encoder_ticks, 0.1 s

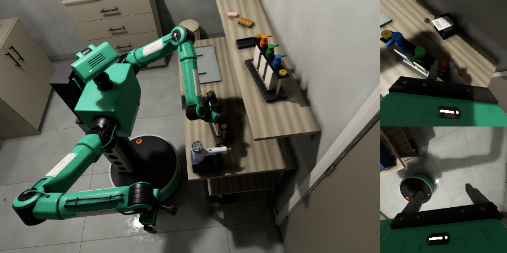R joints 18 117 -8 105 118 -95 10, 403 -565 331, 0 0 -100, 0 -100 0, 110. L joints 121 -1 -122 96 -97 88 -44, 618 13 202, 55 49 -68, 70 -72 5, 25. Torso joints 528. Base. Camera 650 -773 1250, -15 55 -82, 99 11 -10
2254,3374,1962,3241,3385,972,2161,110,3422,2039,662,3138,941,3054,1547,25,528,0,0,2048

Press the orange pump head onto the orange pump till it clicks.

2254,3374,1962,3241,3385,972,2162,110,3422,2040,662,3139,942,3055,1546,24,528,0,0,2048
